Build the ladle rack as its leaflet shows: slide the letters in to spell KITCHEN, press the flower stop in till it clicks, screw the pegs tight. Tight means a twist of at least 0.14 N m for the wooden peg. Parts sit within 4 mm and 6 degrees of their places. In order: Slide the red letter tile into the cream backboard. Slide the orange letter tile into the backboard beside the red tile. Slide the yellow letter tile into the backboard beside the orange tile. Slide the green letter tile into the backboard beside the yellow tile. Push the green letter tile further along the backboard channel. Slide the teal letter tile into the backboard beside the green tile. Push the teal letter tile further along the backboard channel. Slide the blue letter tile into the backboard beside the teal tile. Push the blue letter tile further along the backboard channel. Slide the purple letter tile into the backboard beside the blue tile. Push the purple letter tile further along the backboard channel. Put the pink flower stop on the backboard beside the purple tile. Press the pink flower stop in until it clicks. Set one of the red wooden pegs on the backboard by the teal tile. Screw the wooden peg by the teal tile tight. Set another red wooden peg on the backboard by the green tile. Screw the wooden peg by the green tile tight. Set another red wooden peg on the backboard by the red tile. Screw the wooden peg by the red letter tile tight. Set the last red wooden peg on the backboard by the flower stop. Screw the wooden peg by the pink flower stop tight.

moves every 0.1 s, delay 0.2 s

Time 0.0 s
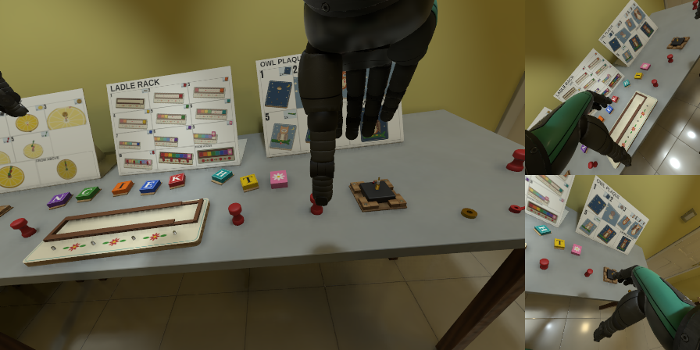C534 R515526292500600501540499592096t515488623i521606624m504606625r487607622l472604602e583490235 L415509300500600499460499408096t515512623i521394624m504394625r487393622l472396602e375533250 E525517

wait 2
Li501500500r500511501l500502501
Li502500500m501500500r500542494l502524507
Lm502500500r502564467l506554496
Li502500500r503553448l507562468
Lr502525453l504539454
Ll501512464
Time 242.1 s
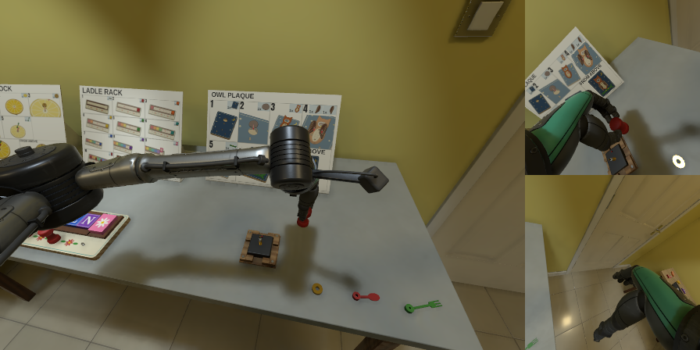C539 R620554292500600500584500554096t515488623i521606624m504606625r487607622l472604602e628532202 L522586321501600498467498406019t514471624i524437626m505438624r490457556l478459551e427546301 E511532

B499504500
B497512500
B495522500
B493530500
B491538500
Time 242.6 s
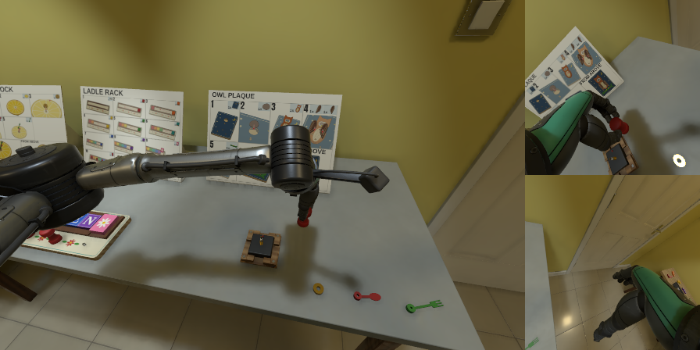C539 R619554292499600500584500554096t515488623i521606624m504606625r487607622l472604602e625532202 L521586321500600498467498406019t514471624i524437626m505438624r490457556l478459551e424546301 E511532

B490545500
B489550500
Lt503484495i498511496m501505499 B488554500
B487557500
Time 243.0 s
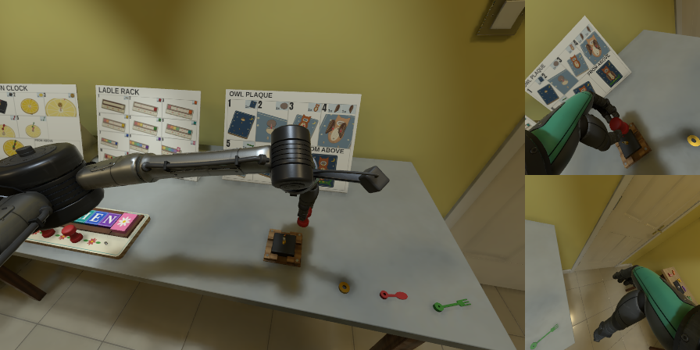C539 R619554292500600500584500554096t515488623i521606624m504606625r487607622l472604602e625532202 L522586321500600498467498406019t514471624i524437626m505438624r490457556l478459551e424546301 E511532

B486559500
B486559500
Lt502489497i498509497m500503499 B487558500
B488554499
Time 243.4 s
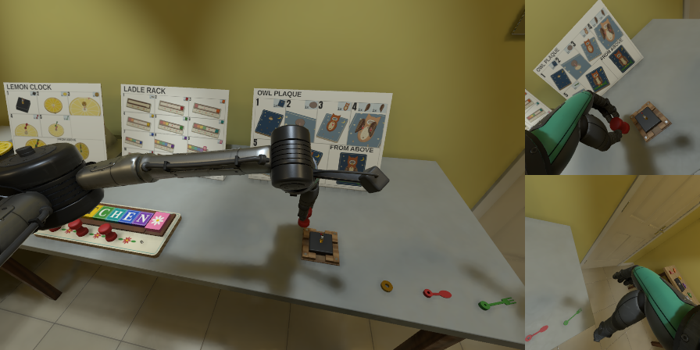C539 R620554292500600500584500554096t515488623i521606624m504606625r487607622l472604602e625532202 L522586321501600498467498406019t515471624i524436626m507438625r490457556l478459551e424546301 E511532

B489549500
B490544500
B491537500
B493529500
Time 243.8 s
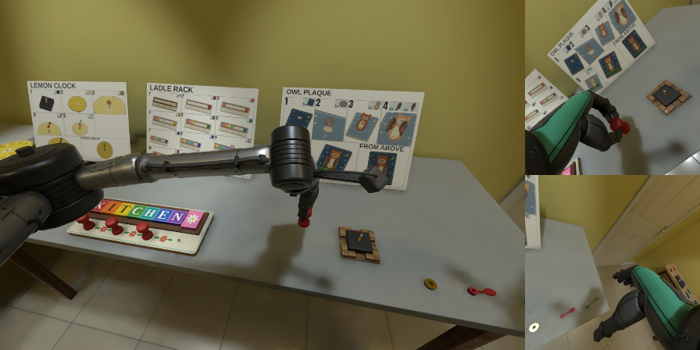C539 R620554292500600500584500554096t515488623i521606624m504606625r487607622l472604602e626532202 L522586321501600498467498406019t515472624i524436626m507438625r490457556l478459551e425546301 E511532

B496519500
B498510500
hold
hold
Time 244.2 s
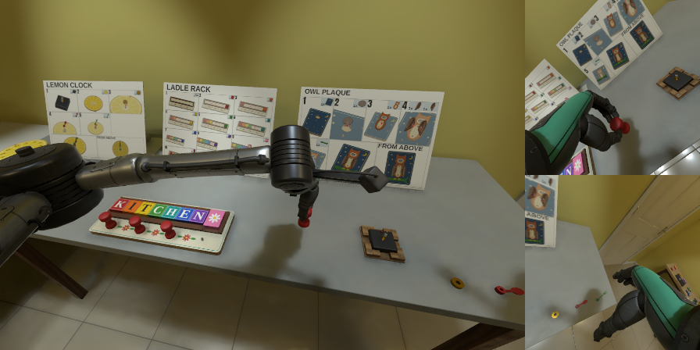C539 R620553292500600500584500554096t515488623i521606624m504606625r487607622l472604602e629532202 L522586321501600498467499406019t515472624i524436626m507438625r490457556l478459551e428546301 E511532

hold
hold
hold
hold
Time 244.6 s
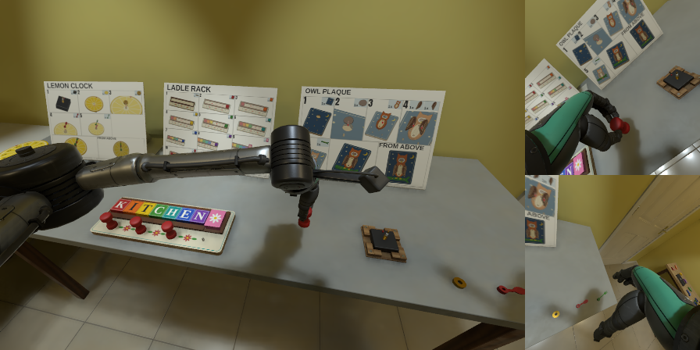C539 R619554292500600500584500554096t515488623i521606624m504606625r487607622l472604602e628532202 L522586321501600498467498406019t515472624i524436626m507438625r490457556l478459551e427546301 E511532

hold
L499500500500499500500
L488501501500493500500
L474503502500486500500
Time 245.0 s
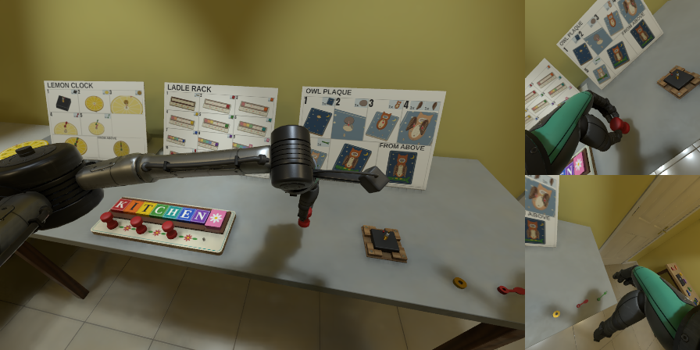C539 R620554292500600500584500554096t515488623i521606624m504606625r487607622l472604602e628532202 L522586321501600498467498406019t515472624i524436626m507438625r490457556l478459551e427546301 E511532

L460505502500477500500
L450506503500471501500t501487497
L445507504500469501500t502486496i499510497m499504498e475501489
L444507504499468501500t502484496i499511497m499505498e474499488
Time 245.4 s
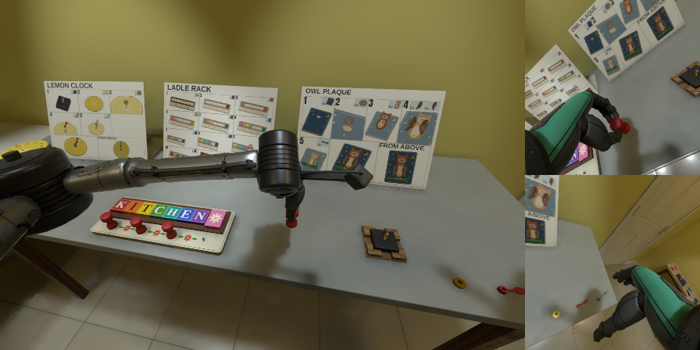C539 R620554292500600500584500554096t515488623i521606624m504606625r487607622l472604602e628532202 L510588322501600498490499400019t515472624i524436626m507438625r490457556l478459551e419548298 E511532

L444507503499469501500t502483495e475500487
L445507503500472501500e473501484
L445509504500482502500e465497478
L445509505
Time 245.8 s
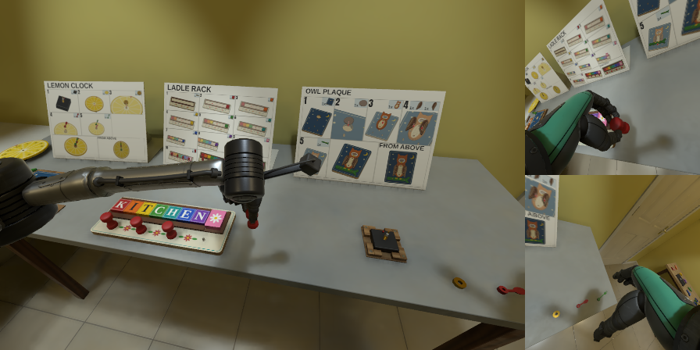C539 R620554292500600500584500554096t515488623i521606624m504606625r487607622l472604602e628532202 L487591324502600499533498406019t515471624i525437626m506438625r490457556l478459551e408548292 E511532

L449513504
L458516502
L473519501
L486519501
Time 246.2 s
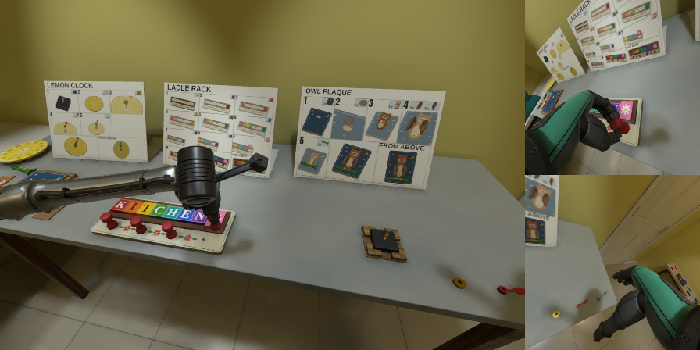C539 R620554292500600500584500554096t515488623i521606624m504606625r487607622l472604602e628532202 L466596326501600498544498410019t514471624i525437626m506438625r490457556l478459551e393546279 E511532

L495512501
hold
L500500500501500500500
hold
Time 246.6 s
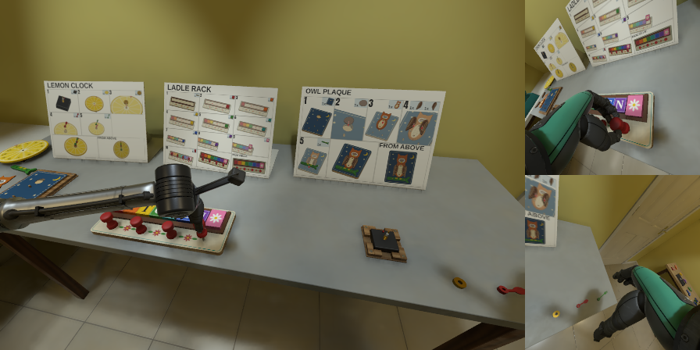C539 R620554292500600500584500554096t515488623i521606624m504606625r487607622l472604602e628532202 L461602326501600498543498410019t514471624i525437626m506438625r490457556l478459551e390547276 E511532

hold
L502505497502500500500
L503509495504500501500t503484495i497512496
L502509496
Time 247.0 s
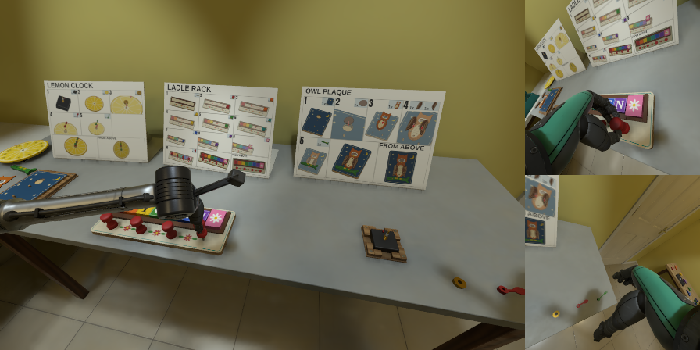C539 R620554292500600500584500554096t515488623i521606624m504606625r487607622l472604602e628532202 L461602326501600499543499410019t514471624i525437626m506438625r490457556l478459551e390547276 E511532

L500505499
L498504500
L497503500
L498503501
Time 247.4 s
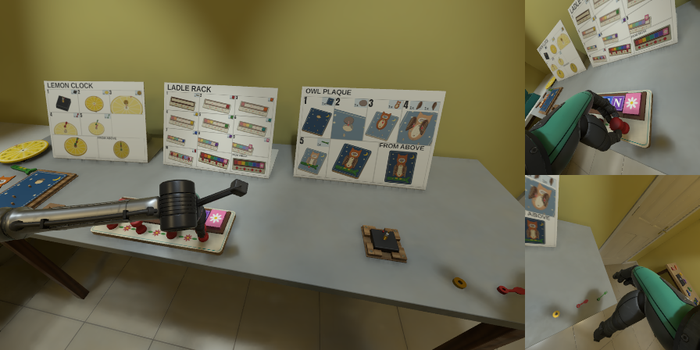C539 R620554292500600500584500554096t515488623i521606624m504606625r487607622l472604602e628532202 L462605325500600503543502410019t515471624i523436626m506438625r490457556l478459551e390548276 E511532

L499503501
L500503500
L500503499
hold
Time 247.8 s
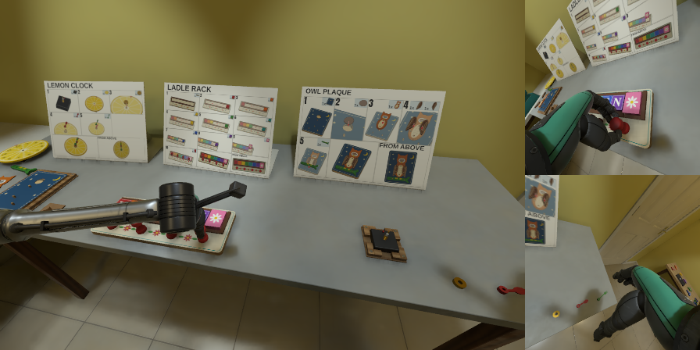C539 R620554292500600500584500554096t515488623i521606624m504606625r487607622l472604602e628532202 L461607325500600502543502410019t515471624i523436626m506438625r490457556l478459551e390549276 E511532

hold
L500501500500523501500t503477492i498515494m500508497
L500501500500546502500t504475491i498516494
L500501499500557502500m500509497
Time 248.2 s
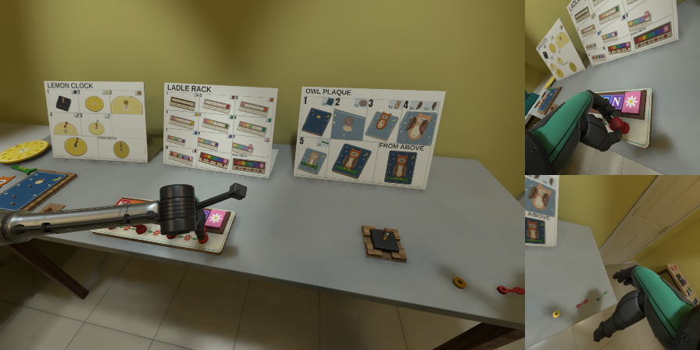C539 R620554292500600500584500554096t515488623i521606624m504606625r487607622l472604602e628532202 L461607325500600502534502406019t514471624i523437626m505438625r490457556l478459551e388548273 E511532

L500502498500557502500t504474490i497516494
L500502498500552501500t504475491i497517494m500509496
L500502498499546501500
L500502498499542501500t503477492
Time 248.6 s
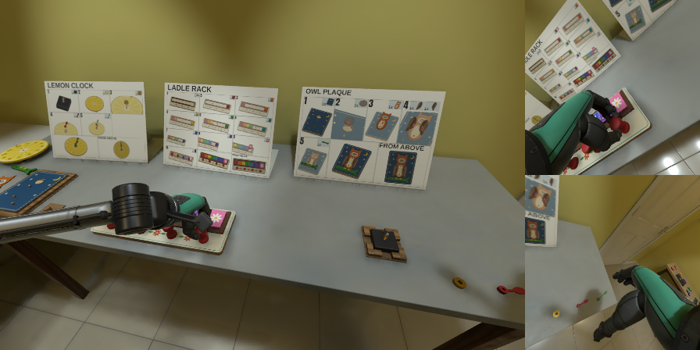C539 R620554292500600500584500554096t515488623i521606624m504606625r487607622l472604602e628532202 L461607325499600503459502409018t515470624i524436626m505438625r490457556l478459551e379540259 E511532

L500502498500541501500
L500502498500541500500
L500502499499542501500
L501502499499546501500e509504521
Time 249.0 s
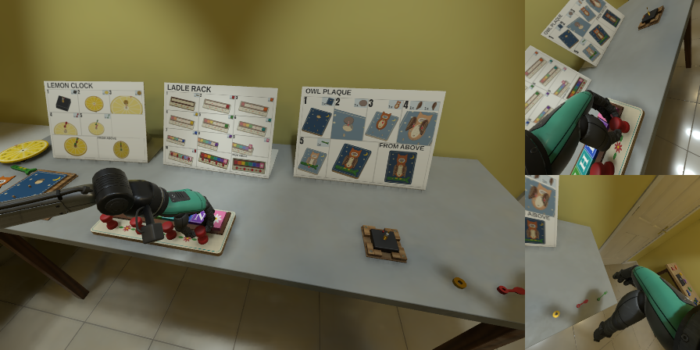C539 R620554292500600500584500554096t515488623i521606624m504606625r487607622l472604602e628532202 L461607324500600503415501447018t515470624i524436625m506438625r490457556l478459551e378539258 E511532

L501502498499550501500
L501502498499554502500
L502502497499557502500i497515495m500508497
L502502497499559502500
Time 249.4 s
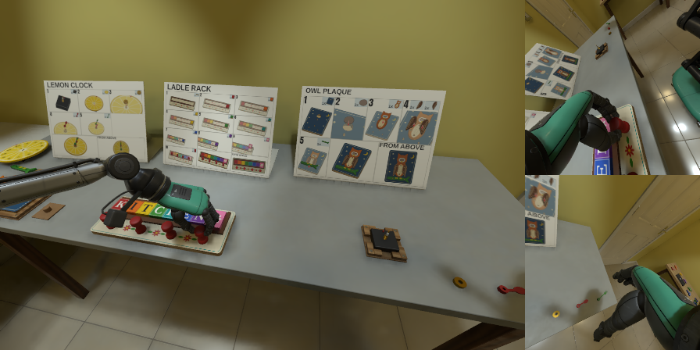C539 R620553292500600500584500554096t515488623i521606624m504606625r487607622l472604602e628532202 L461607324500600503401499512018t514471624i524437625m506439625r490457556l478459551e383542268 E511532

L502502497499558502500t504480494i498513496m500506498
L502502497499540501500t501491498i500505499m500502499
L502502498499514501500t500499500i501499500m500499500
L500502499500483500500t499499499i500498500m500497500e490495490
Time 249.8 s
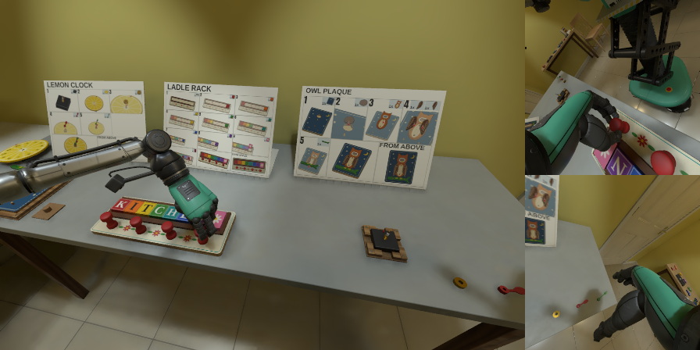C540 R620554292500600500584500554096t515488623i521606624m504606625r487607622l472604602e628532202 L462607324501600503434498575019t515473624i524438625m505440624r490457556l478459551e394546281 E511532

L499502499500459499500t499500499i500497500m500497500
L498500500500445498500t500500499i500497500m500497500
L498499500500442498500t501503500i500495500m500495500
L499499500501444498500t502508500i500491500m500490501r500501502l501502503
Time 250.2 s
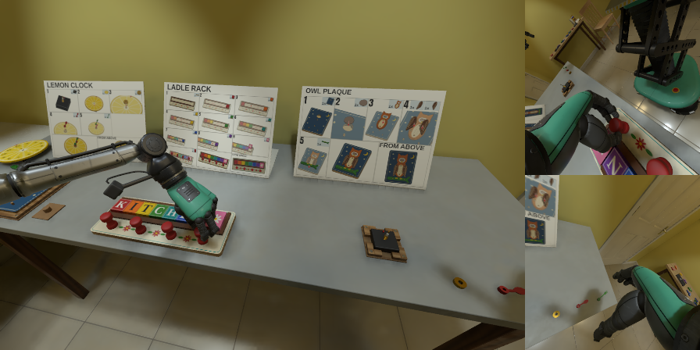C539 R620554292500600500584500554096t515488623i521606624m504606625r487607622l472604602e628532202 L462608324500600503408499539024t513475624i524435625m505437624r490457556l478459551e387544273 E511532

L499499501501448498500t501506501m501490501r500502506l500502505
L499499500501452497500m501493501r500502504l500501504
L499499500501456497500r500502506l500501506
L500499500501458498500r500501505
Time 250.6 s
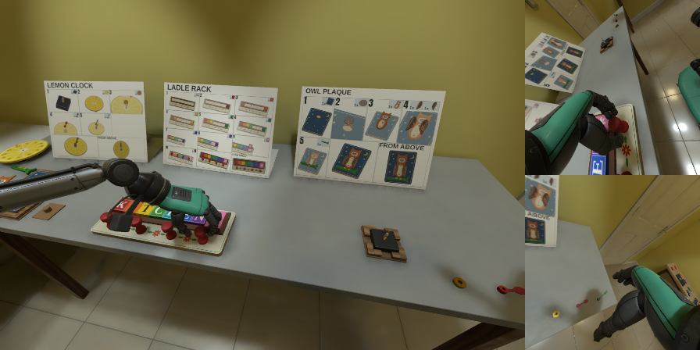C539 R620554292500600500584500554096t515488623i521606624m504606625r487607622l472604602e628532202 L461608324499600502406500467040t514481624i524427625m506426625r490459560l478461555e379540260 E511532

L500499500501459498500r500501505
L500499501501459498500r500500502
L500499501501458498500t501497500i500501500m500501500r500500501l501500501
L501499501501454498500t501496500
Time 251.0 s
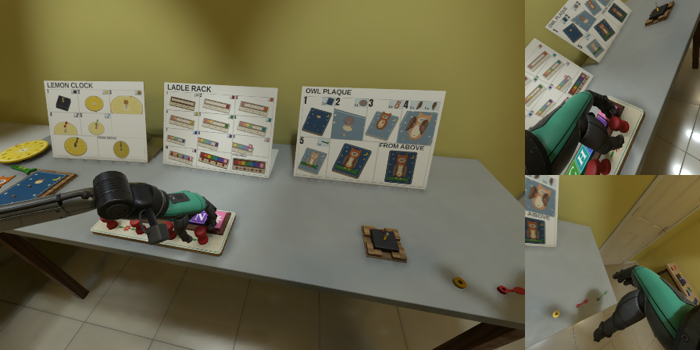C539 R620554292500600500584500554096t515488623i521606624m504606625r487607622l472604602e628532202 L461608324500600502440502420041t514481625i524426625m506426625r490460565l478461559e378539257 E511532

L501499501501447498500t501489498i499504499m500505499r500500499l501499499e515512530
L501500501500443498500t500496500i500503500m500503500r500500501l500499500
L501499501500442499500t500493500i500508500m500508500
L500500500500458500500t500502500i500510500m500510500r500500501l500500501
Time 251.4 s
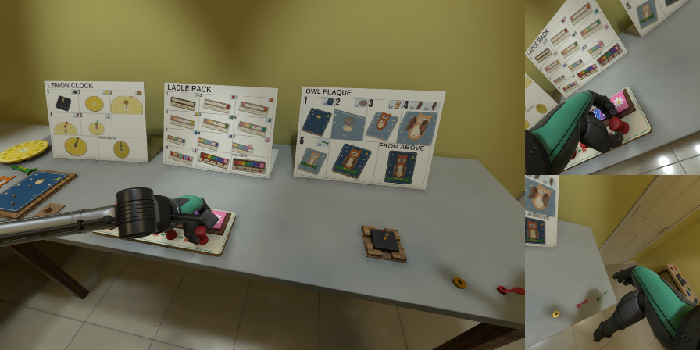C539 R620554292500600500584500554096t515488623i521606624m504606625r487607622l472604602e628532202 L461608325502600503507502400031t515475624i523429625m506429625r490460565l479461559e383544267 E511532

L500499500500480501500t501491498i500502500m500503499r500500499l500500499
Lt502481494i499503498m499504497r500500497l500500497
Lt503471490i499506497m499507495
Lr500500497
